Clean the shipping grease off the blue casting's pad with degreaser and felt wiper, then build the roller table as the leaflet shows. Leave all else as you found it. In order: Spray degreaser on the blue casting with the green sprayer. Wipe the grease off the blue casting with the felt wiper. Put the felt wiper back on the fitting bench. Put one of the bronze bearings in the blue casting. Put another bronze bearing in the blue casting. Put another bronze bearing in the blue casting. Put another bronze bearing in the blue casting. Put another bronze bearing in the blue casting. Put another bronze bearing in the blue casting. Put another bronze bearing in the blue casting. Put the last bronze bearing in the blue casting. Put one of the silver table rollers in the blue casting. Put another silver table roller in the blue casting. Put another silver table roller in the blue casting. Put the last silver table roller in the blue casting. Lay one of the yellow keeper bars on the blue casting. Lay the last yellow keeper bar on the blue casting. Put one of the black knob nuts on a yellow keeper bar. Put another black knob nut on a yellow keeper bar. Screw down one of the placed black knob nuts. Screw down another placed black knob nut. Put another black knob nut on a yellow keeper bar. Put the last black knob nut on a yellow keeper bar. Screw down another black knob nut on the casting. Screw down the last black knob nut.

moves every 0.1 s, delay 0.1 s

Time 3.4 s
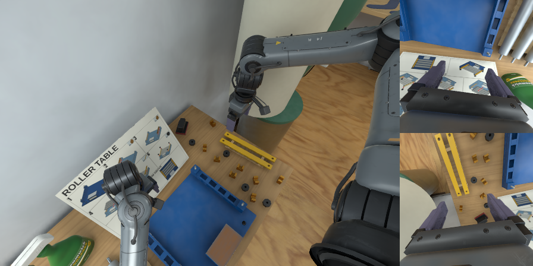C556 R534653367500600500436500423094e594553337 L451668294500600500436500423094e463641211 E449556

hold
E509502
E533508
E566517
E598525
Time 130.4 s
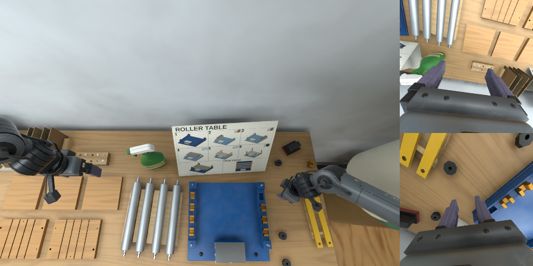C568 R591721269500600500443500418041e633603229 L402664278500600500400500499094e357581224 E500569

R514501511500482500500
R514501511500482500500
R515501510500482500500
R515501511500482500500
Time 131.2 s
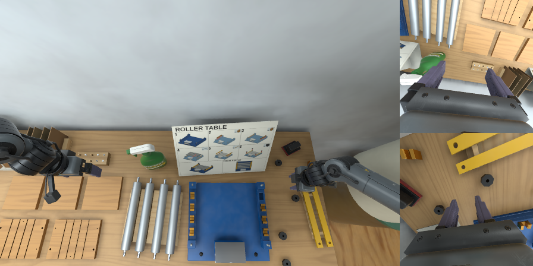C568 R604723278500600500495500400041e633601233 L402664278500600500400500499094e357581224 E500569

R514501512500483500500
R514502510500482500500
R515501511500482500500
R515501510500482500500
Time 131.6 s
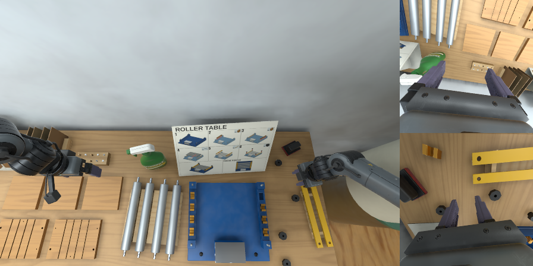C568 R611724284500600500526500403041e632600236 L402664278500600500400500499094e357581224 E500569

R515501511500482500500
R514501511500482500500
R514501511500482500500
R514501511501482500500
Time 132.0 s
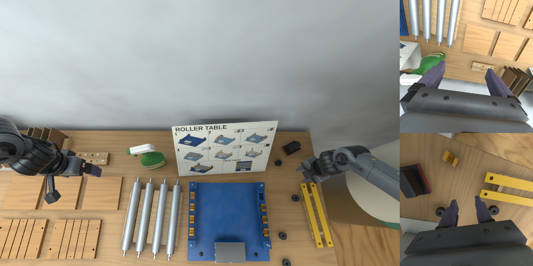C568 R618724289500600500552500414041e631600239 L402664278500600500400500499094e357581224 E500569

R515501511500482500500
R515501511500482500500e495498512
R514502511500482500500
R515501510500482499500
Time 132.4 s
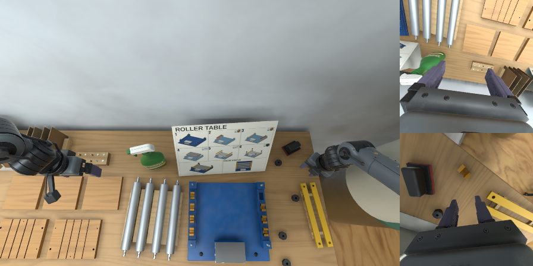C568 R624725294500600500573500432041e629600244 L402664278500600500400500499094e357581224 E500569

R514501510500482500500
R514501512500483500500
R515502511500483500500
R514502510501483500500
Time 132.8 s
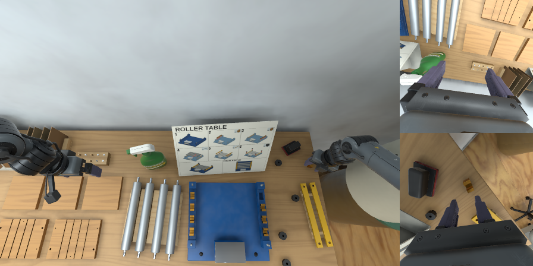C568 R630725298500600500587500451041e626600247 L402664278500600500400500499094e357581224 E500569

R513501509501484500500
R510501507500488500500
R506500506500492500500
R503500502500496499500
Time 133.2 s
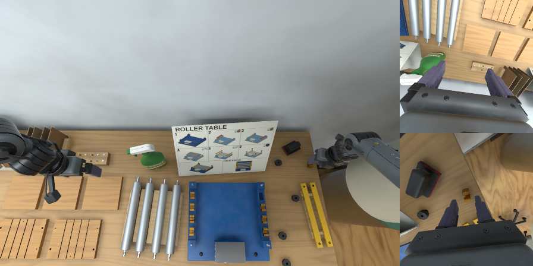C568 R635726302500600500596500472041e622602252 L402664278500600500400500499094e357581224 E500569

hold
R500500500500500500500
R500500500
hold
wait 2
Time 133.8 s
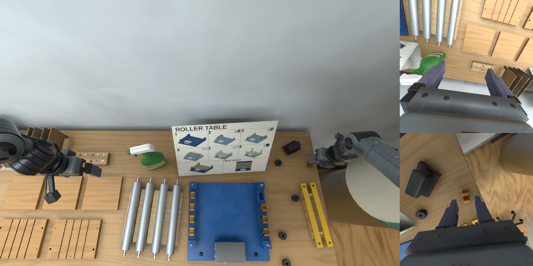C568 R635726302500600500596500473041e622602252 L402664278500600500400500499094e357581224 E500569

R500504500
R500510499
R498516499
R498519499
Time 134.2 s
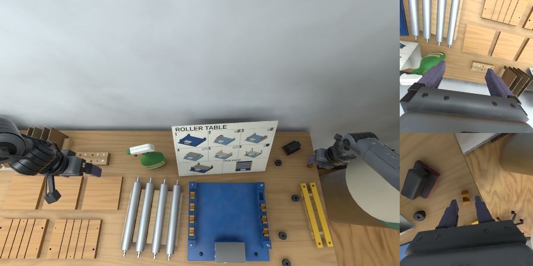C568 R635729301500600500596500473041e621603252 L402664278500600500400500499094e357581224 E500569

R499517499
R500512500500500500468
R501506501
R501503500
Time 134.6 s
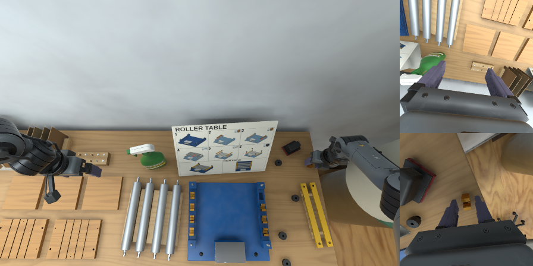C568 R635735301500600500596500473041e614610255 L402664278500600500400500499094e357581224 E500569

hold
hold
hold
hold
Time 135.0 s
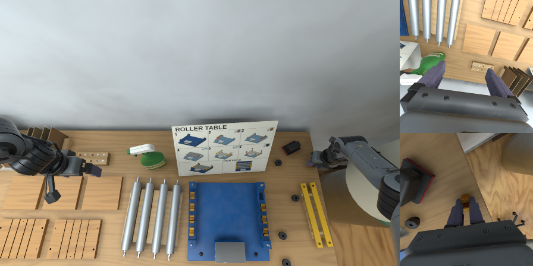C568 R635736301500600500596500473018e613610255 L402664278500600500400500499094e357581224 E500569

hold
hold
R500492500
R499484500
R498472498
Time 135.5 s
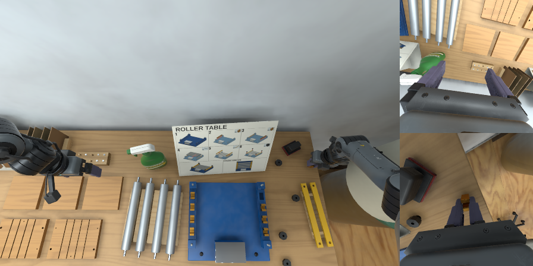C568 R635733301500600500596500473018e615609254 L402664278500600500400500499094e357581224 E500569

R491464495
R478468487500498501500
R465480480499495501500
R457491476499494500500
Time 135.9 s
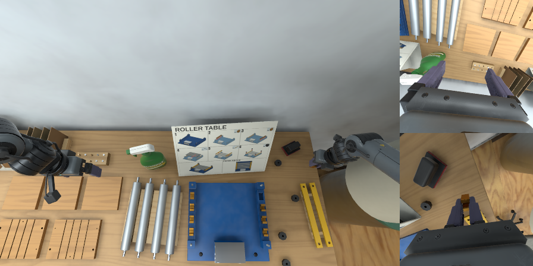C568 R628720297500600500597500475018e628597247 L402664278500600500400500499094e357581224 E500569

R455496476500495500500
R456498475500495501500
R456498475500495501500
R457497476500495500500e500500501
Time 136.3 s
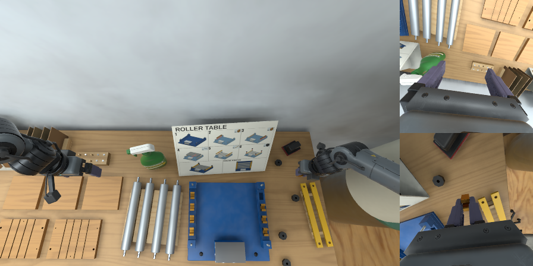C568 R606718285500600500599500484018e633594241 L402664278500600500400500499094e357581224 E500569

R457498476499495500500
R456497477499495501500
R456498475500494500500
R457498475500494500500
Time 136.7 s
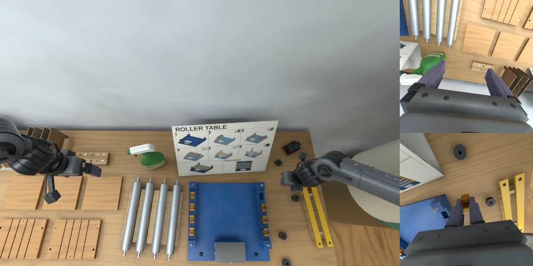C568 R587717274500600500600500492018e632596242 L402664278500600500400500499094e357581224 E500569

R457500476500494500500
R461506479500495500500
R467513482499497501500
R481516489
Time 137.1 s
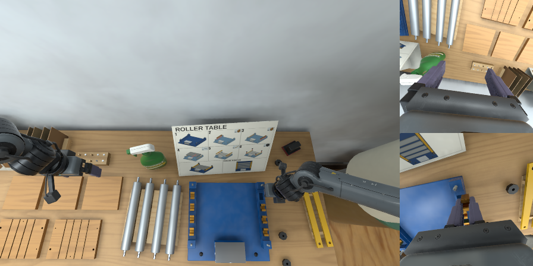C568 R570719265500600499600500500018e626603245 L402664278500600500400500499094e357581224 E500569

R495515497
R501509500
hold
hold
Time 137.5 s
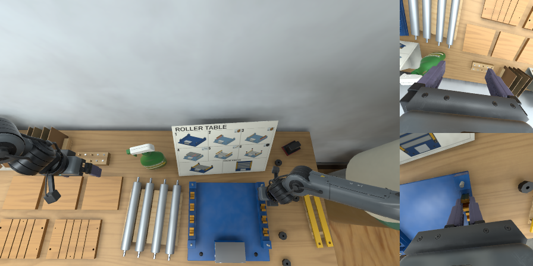C568 R569724264499600499600501500018e624605245 L402664278500600500400500499094e357581224 E500569

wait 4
R500502499501500499500
R501503498
R500504498501499500500
R500505500
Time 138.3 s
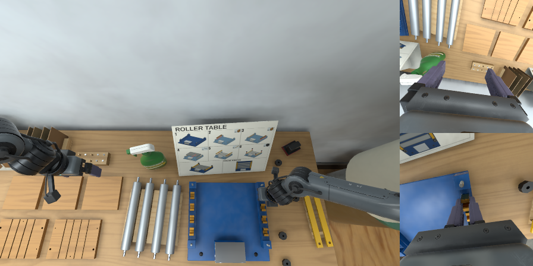C568 R569725263500600500600500500018e624606245 L402664278500600500400500499094e357581224 E500569

R500507500
R500509500
R500510500
R500512500
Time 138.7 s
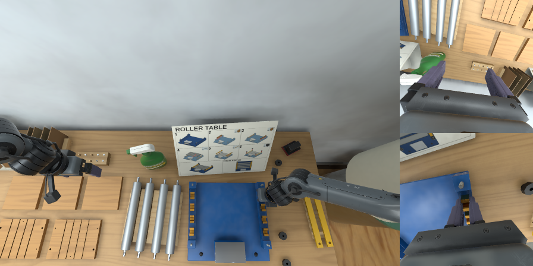C568 R569727263500600501600500500018e623607245 L402664278500600500400500499094e357580224 E500569

R500514500
R500515499
R500515499
R500514499
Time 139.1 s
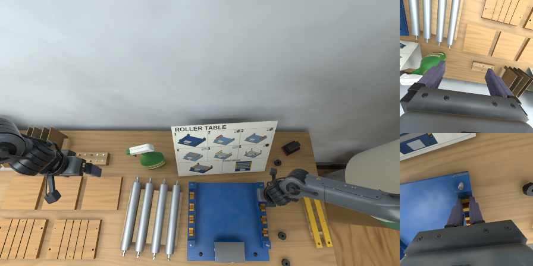C568 R569729263500600500600500501018e622608245 L402664278500600500400500499094e357581224 E500569

R500508499
R500502499
R500501500
R500500500
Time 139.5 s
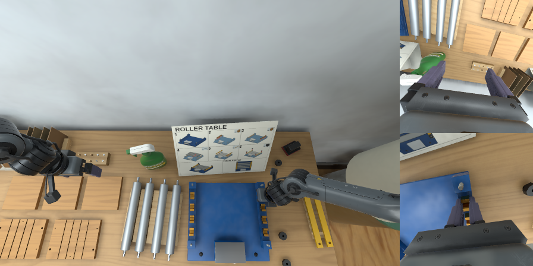C568 R569728263500600500600500501018e623608245 L402664278500600500400500499094e357581224 E500569

hold
hold
R500501500500500500519
hold
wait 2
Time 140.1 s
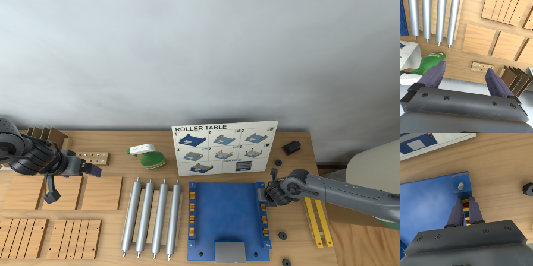C568 R569728263500600500600500501018e623608245 L402664278500600500400500499094e357580224 E500569

hold
hold
R500498500
R500491500
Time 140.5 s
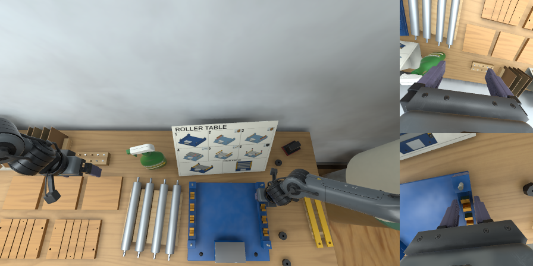C568 R569729263500600500600500501037e623608245 L402664278500600500400500499094e357581224 E500569

R502482499e508488500
R512472496
R524465492
R534465488
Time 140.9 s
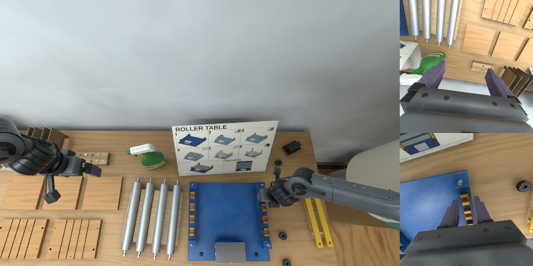C568 R572719262500600500600500501037e630599241 L402664278500600500400500499094e357580224 E500569

R540469486
R542472485
R540474485
R530480489
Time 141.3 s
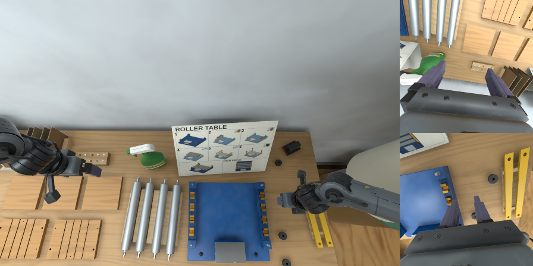C568 R588707257500600500600500500037e639588230 L402664278500600500400500499094e357580224 E500569

R519488493
R509495497
hold
hold
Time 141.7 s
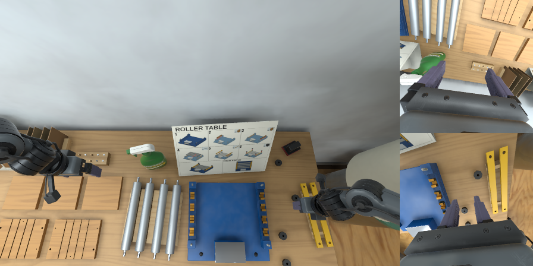C568 R597700253500600500600500501037e643580221 L402664278500600500400500499094e357581224 E500569

hold
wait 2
B497493500
B491480500
B485466500
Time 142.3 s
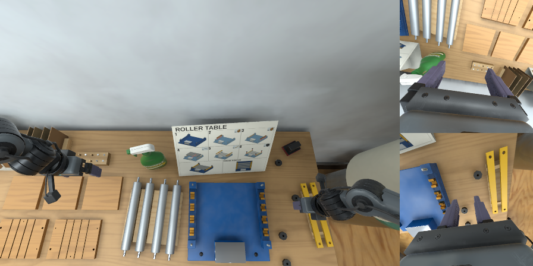C568 R598701253500600500600500501037e647580220 L403664277500600500400500499094e360581222 E500569

B481456500
B478450500
B477448499
B477450499
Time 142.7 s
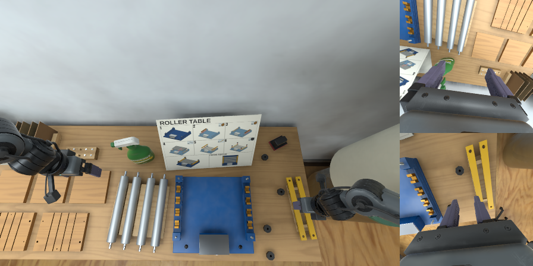C569 R604702252500600500600500501037e653581219 L409665276500600500400500499094e367582221 E500569

B480457500
B485467500
B491479500
hold
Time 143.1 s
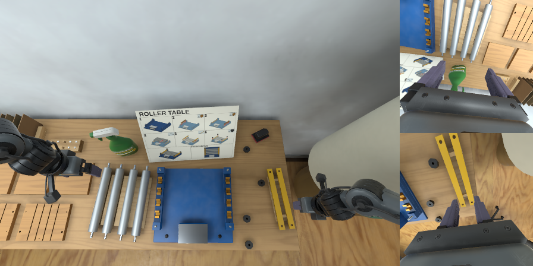C568 R600702251500600500600500499037e647581219 L406666279500600500400500501094e360582226 E500569

hold
hold
hold
hold
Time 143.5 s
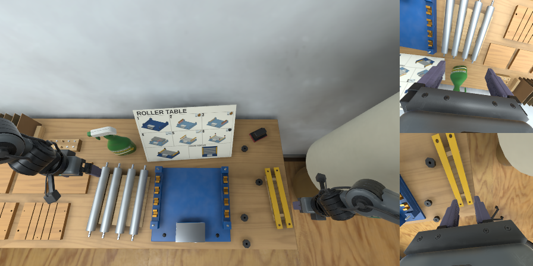C569 R597703252500600500600500500037e643582221 L402666278500600500400500500094e356583225 E500569

hold
hold
R500503500 L500503500
R500510500e500509500 L500510500e500509500
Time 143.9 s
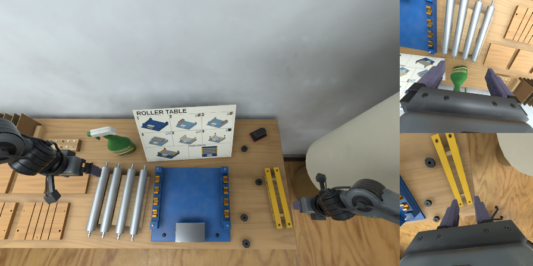C569 R597703252500600500600500500037e643582221 L402666278500600500400500500094e357583225 E500569

R500518500e500517500 L500518500e500517500
R500522500e500521501 L500522499e500521500
R500521500e500521500 L500521500e500521500
R500518500e501519498 L500517500e500520500
